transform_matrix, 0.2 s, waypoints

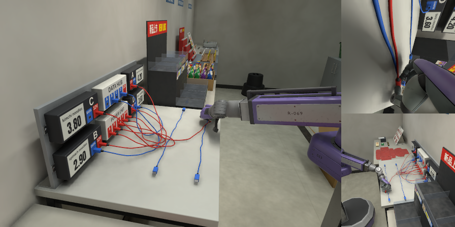R 320 -553 853, -60 -53 -60, 68 -73 -3, 0, tips 17 36 104, 19 59 104, 6 34 83, -9 31 75, -18 31 67. Base. Camera 763 487 1354, -19 -90 -39, -98 20 2
matrix: 0.424 0.680 -0.598 0.320 0.431 -0.732 -0.527 -0.553 -0.797 -0.035 -0.603 0.853; gripper: 0.000; thumb: 0.017 0.036 0.104; index: 0.019 0.059 0.104; middle: 0.006 0.034 0.083; ring: -0.009 0.031 0.075; little: -0.018 0.031 0.067
base: 0.000 0.000 0.000

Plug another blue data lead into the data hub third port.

matrix: 0.423 0.680 -0.599 0.320 0.432 -0.732 -0.527 -0.553 -0.797 -0.036 -0.603 0.852; thumb: 0.017 0.039 0.103; index: 0.020 0.055 0.102; middle: 0.006 0.032 0.079; ring: -0.009 0.030 0.072; little: -0.016 0.031 0.063
